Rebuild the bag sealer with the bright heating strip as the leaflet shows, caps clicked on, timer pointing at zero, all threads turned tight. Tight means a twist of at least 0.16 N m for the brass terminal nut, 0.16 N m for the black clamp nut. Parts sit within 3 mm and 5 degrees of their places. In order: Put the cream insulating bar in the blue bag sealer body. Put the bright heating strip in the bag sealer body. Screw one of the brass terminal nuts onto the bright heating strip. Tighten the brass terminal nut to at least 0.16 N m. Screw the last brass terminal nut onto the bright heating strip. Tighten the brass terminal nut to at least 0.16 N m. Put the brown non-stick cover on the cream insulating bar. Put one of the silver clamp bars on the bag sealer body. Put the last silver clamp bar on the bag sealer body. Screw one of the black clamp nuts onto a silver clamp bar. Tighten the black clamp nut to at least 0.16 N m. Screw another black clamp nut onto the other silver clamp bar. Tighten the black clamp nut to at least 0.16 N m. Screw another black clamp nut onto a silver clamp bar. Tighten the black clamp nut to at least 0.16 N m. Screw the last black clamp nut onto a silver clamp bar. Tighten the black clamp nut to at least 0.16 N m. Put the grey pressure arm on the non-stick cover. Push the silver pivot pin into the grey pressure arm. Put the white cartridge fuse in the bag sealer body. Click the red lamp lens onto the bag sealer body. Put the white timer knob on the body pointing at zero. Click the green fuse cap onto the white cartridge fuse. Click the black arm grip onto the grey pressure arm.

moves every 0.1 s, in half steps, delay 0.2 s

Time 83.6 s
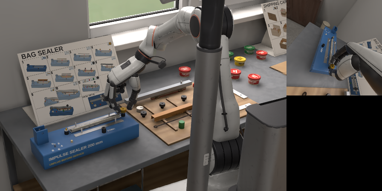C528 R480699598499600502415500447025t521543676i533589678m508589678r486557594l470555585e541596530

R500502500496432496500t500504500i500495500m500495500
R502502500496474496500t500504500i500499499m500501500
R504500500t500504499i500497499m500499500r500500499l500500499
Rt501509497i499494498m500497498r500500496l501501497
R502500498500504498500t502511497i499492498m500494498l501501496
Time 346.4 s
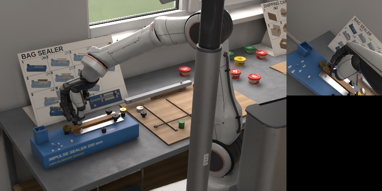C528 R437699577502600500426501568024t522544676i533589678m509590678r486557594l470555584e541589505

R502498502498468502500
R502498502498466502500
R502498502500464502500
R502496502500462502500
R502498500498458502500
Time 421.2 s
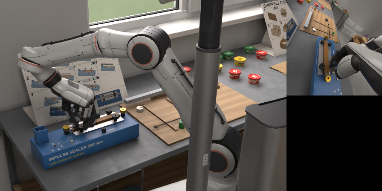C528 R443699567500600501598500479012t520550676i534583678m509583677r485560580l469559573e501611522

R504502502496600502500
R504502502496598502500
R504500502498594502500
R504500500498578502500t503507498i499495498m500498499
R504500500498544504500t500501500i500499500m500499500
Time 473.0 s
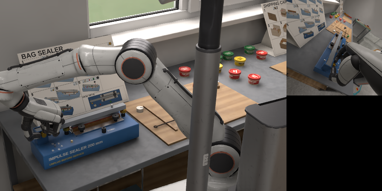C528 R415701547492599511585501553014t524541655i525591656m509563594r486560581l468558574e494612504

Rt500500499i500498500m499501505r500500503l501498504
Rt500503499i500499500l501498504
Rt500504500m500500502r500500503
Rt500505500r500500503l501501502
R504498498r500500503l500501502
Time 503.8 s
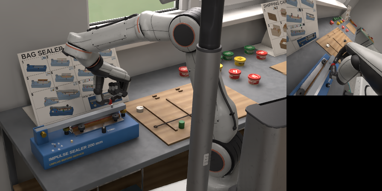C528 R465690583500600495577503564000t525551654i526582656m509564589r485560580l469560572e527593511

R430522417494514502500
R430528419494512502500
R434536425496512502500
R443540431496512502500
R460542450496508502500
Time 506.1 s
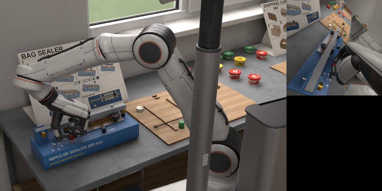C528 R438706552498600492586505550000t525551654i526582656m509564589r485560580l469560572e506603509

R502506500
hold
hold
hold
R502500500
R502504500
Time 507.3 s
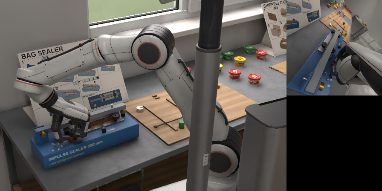C528 R438708552498600492586505550000t525551654i526582656m509564589r485560580l469560572e505604510

R502520500r500501499
Rl500500499
R502518500i503483491
hold
hold
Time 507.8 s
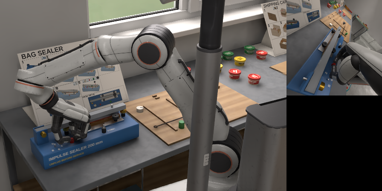C528 R438709552497600493586506550000t524552652i526582656m509564589r485561579l469559572e505604510

R502510500
R504504500
R504498500
R502492500
R502492500
hold
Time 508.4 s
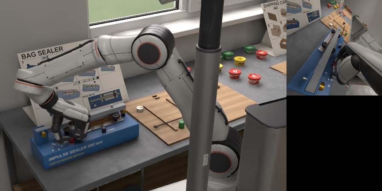C528 R438708551498600492586505550000t524552654i526582656m509564589r485561579l469559572e505604510

hold
Rt501509496i502491495
Rt500500499i500499500
Rt500499500i500501500
Rt500498500i500502500
Rt500498500i500502500
Rt500497500i499503500
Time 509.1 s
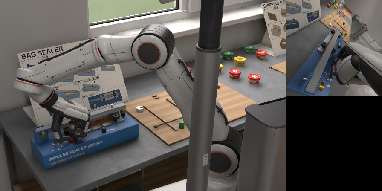C528 R438708552498600492586506550002t524551654i526583657m509564589r485561579l469559572e505604510

Rt500494501i499506500m500499506r500497504l501498505
Rm500499508r501496505l501498504
Rm500500508r500499507l501498508
Rm500500508r500499504
Rt500499500m500499507
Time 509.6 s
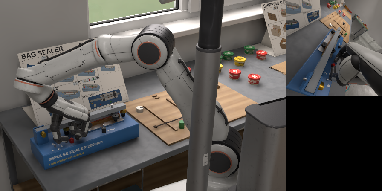C528 R438708551498600492586506550011t524544655i525590657m509563598r486558586l469556578e505604510

Rm500498506r500500503l500500502
Rm500500503r500500503l500500502
Rm500500502l501500502
Rr500500503l501500502
Rr500500503l501500502
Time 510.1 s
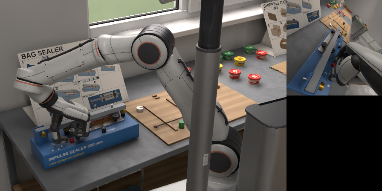C528 R438708551498600492586505550011t524544655i525590657m509561605r486558590l470556583e505604510

Rr500500503
R504486500r500499502l500499501
R504464502
R511444511
R521432527
R528438535l501500500
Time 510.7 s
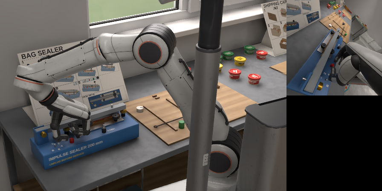C528 R439701553498600492586506550011t524544655i525590657m509561605r486557594l469555585e508602509

R528456533
R519478523
R511492511
hold
hold
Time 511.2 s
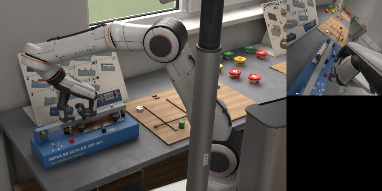C528 R444691560498600492586506550011t524544655i525590657m509561605r486557594l470555585e514599510

hold
Rt500499502i500502503m500500502
Rt500490512i498514514m499499514
Rt499470521i499533521m498517546
Rt501451519i504548516m496557566
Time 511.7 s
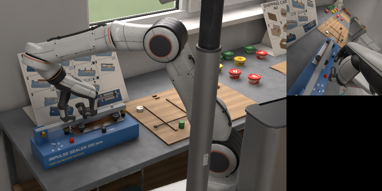C528 R444691560498600492586506550015t524541658i524594662m509561609r486557594l470555585e513599510

Rt500453509i509541506m500577556
Rt498470499i505522499m501561525
Ri506508498m503533502
Rm502517499
hold
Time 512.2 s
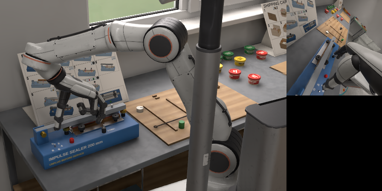C528 R444691560498600492586506550135t522486675i530646678m508638678r486557594l470555585e513599510

hold
hold
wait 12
R511490513500494500500t500512502i501497500m500495500
R521480529500486500500t500517502i501491500m500490500
R532474540502478502500t500517501i500492499m500488500
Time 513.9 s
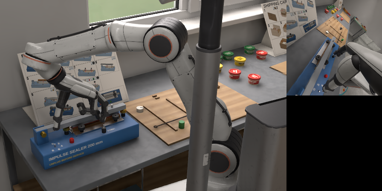C528 R444691560498600492586506551136t522485675i533645678m509649678r486557594l470555585e514599510

R536474542502474502500t500512500m500488500
R536474544502472500500t500511500i500494499m500488500
R536478546502472500500t500514500i500489500m500488500
R538484550504476500500t500514500i500488500m500488500
R540488550504478500500t500511500i500488500m500488500
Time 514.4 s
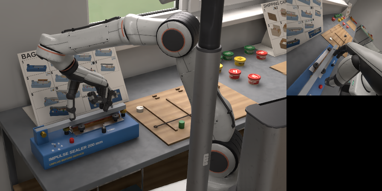C528 R453685572499600492571506571097t522511677i534629678m509628678r486557594l470555585e525594509

R536494546504476500500t500509500i500488500m500488500
R534498544504472500500t500508500i500488500m500488500
R536500546504470500500t500508500i500488500m500488500
R538500548504470502500t500508500i500488500m500488500
R538498548504470502500t500508500i500488500m500488500
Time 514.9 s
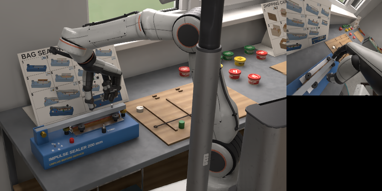C528 R462684584501600494553505585065t522525677i533612678m509611678r486557594l470555585e535590507

R538498546504470502500t500509500i500489500m500495500
R540500550504472502500t500503500i500495500m500495500
R543502554502474502500t500503500i500496500m500496500
R543502554504472502500t500502499m500497499
R541504554504472502500t500511498i500493499m500494498r500501497l500501497
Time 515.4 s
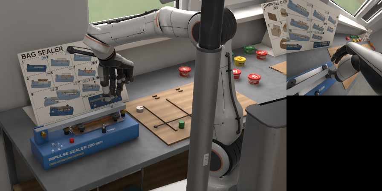C528 R472684598502600496527504596041t522536677i533597678m509598678r486557594l470555585e544589505

R540506550504470502500t500502500i500499500m500499500r500501500l500501500
R538510548504470502500t500507499i500496499m500496499r500501498l500500498
R538514548504476502500t499495501i500503500m500502501r500500502l500499502
R538518550504480502500
R538526546502478504500
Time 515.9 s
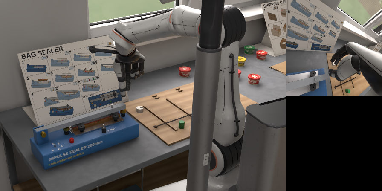C528 R483687614502600497498503600028t522543676i533592677m509592677r486558592l470556583e548588505

R536534544502474504500
R538542548502470502500
R538548550504470502500
R532554542504478504500
R526558531502486504500
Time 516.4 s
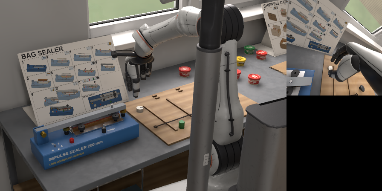C528 R493697626501600498472502596036t521538677i533595678m509595678r486557594l469555585e547590512

R515552515502494502500
R506540504
R500520498
hold
R502500498
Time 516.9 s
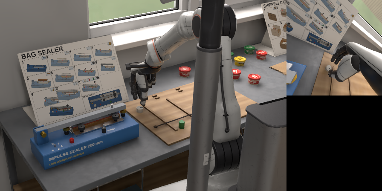C528 R496709631500600499465501594036t521538677i533595678m509595678r486557594l469555585e545591520

hold
hold
R500508500
R500520500
R502526498
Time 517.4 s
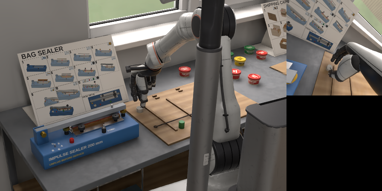C528 R496710631500600499466501594036t521538677i533595678m509595678r486557594l469555585e545591520

R502522498
R502520498
R502518498
hold
R500500500
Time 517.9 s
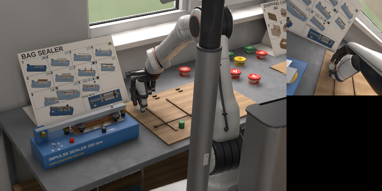C528 R496716631500600499466501594036t521538677i533595678m509595678r486557594l469555585e544593523

hold
Rt500506500i500496500m500495500
R502500498
Rm500495500
Rt500504500i500496500m500495500
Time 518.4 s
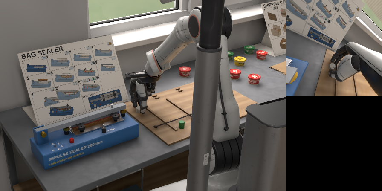C528 R496717631500600499466501594028t521542677i533592678m509591678r486557594l469555585e543593523

Rt500504500m500495500
Rt500499500i500496500m500499500
Rt501504499i500499500m500499499
Rt501511497i499497499m500496498r500500497l501501497
Rt502517495i499496498m500493497r500500496l501501496
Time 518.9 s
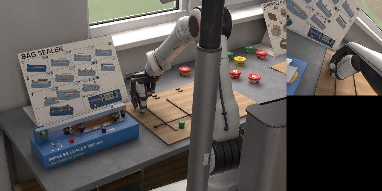C528 R496717631500600499466501594024t521543677i534589678m509588678r486557594l469555585e543593523

Rt501512497m500495498r500500496
R502488498i499494498m500493498r500500496l501501496
R502470500r500500496
R500458500r500500496l501501497
R500456500t501512497r500501496l500501497
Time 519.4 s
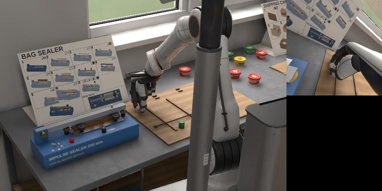C528 R496714631500600499466501594022t522546676i533589677m509587678r486557588l470557579e544592522

R502470498r500501496l500501497
R502484498t501513496m499493497r499501496l500501497
Ri499494498r499501496l500501497
Rt501514496l500501497
Ri499493498r500502498l500501498
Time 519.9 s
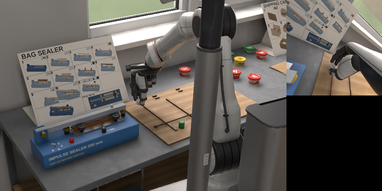C528 R496708631500600499466501594021t522546676i533589677m508587678r486559581l469559574e545591519

R494492492500494500500t500514496
R483478479500484500500r500502499
R472464465502474500500
R466456456502466500500
R464456452500464500500t501516495i499492498m500492496
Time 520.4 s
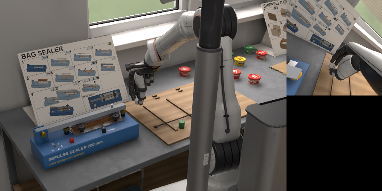C528 R492704627500600500456500590021t521546676i534589677m508587678r486560580l469559572e546590515

R464458454498462502500
R466462456498462502500m500492497
R468464458498462502500t501516496
R466464458498464502500
R462464454498466502500
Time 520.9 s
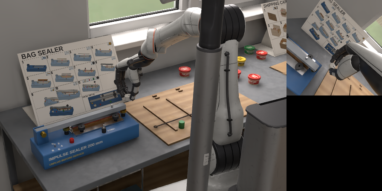C528 R482693614501600501425500566021t521546676i534589677m509587678r486561580l469559572e549589508

R460466450498466502500
R457470446498466502500
R459478448498464500500
R464484454498464500500
R466490456496464502500
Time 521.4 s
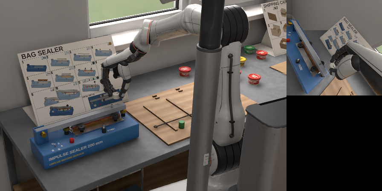C528 R471685602500600502409499542021t521546676i534589678m509587678r486561580l469559572e549588505

R464494454496464502500
R457496448498466502500
R457498446498470502500
R462502450498472500500
R468502458498468500500
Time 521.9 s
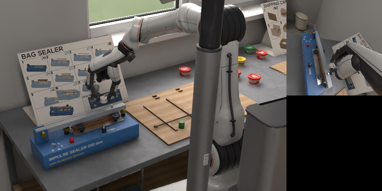C528 R460684588499600501401499511021t521546676i534589678m509587678r486561580l469559572e548589507

R470502461498464502500
R468504460498462502500
R466504458498462502500
R466504456498464502500
R468504458498464502500
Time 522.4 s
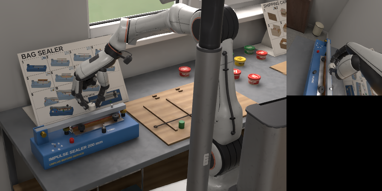C528 R450685577499600501403499477021t521546676i534589678m509587678r486561580l469559572e543590511

R468504460498464500500
R466504458498464500500
R460504450498466500500
R457504446498466502500
R462504450498466502500
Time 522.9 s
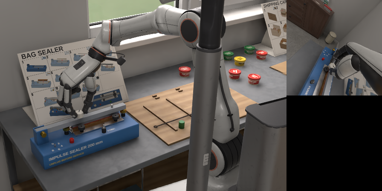C528 R440686565498600500416499446021t521546676i534589678m509587678r486561580l469559572e535592516

R464506454498466502500
R462510454498464500500
R462518452498464500500
R464532452498464500500
R472542461498470502500
